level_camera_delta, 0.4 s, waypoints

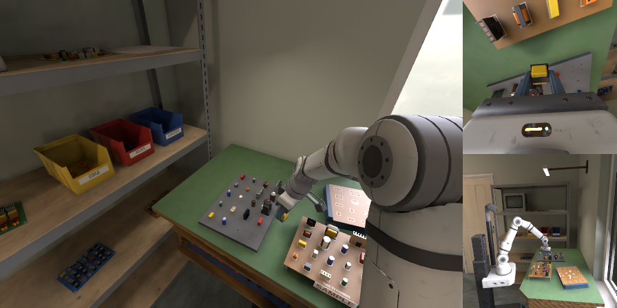R 187 568 496, -16 98 15, -71 -1 -70, 37. Base. Camera 659, 0 54 84, 100 0 0

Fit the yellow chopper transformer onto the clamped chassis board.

R634490558500551499463 B500500500
